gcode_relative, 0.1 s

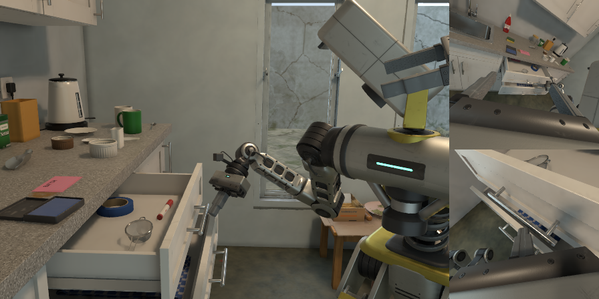R 181 -474 181, 72 9 -69, 12 -99 -1, 0. L 297 66 585, 34 -88 -32, -87 -42 24, 110. Camera 896 352 613, -66 -72 -22, -74 67 1

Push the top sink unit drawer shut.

T1 G91 G1 X12.4 Y-10.8 Z0.1 A0.0 B1.1 C-3.7 S0.1
